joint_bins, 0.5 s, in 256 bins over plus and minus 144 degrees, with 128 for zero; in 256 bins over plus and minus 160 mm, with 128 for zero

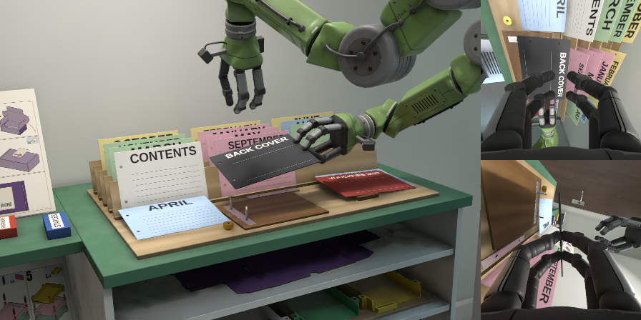R joints -14 -12 62 9 -116 88 20, 431 136 953, 0 99 -14, -25 14 96, 0, tips 18 -5 146, 18 6 146, -18 6 145, -18 -5 145. L joints 23 -40 76 85 146 134 -66, 436 283 1067, 32 -13 -94, 95 5 32, 17, tips 18 17 146, 18 -17 147, -18 -17 146, -18 17 146. Torso joints 837. Base. Camera -642 802 1257, 87 -42 -25, -44 -90 -3

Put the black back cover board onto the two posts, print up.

129 128 125 125 128 130 132 0 128 128 128 128 128 128 128 128 128 128 128 128 128 128 128 128 128 128 128 36 128 128 128 128 128 128 128 128 128 128 128 128 128 128 128 128
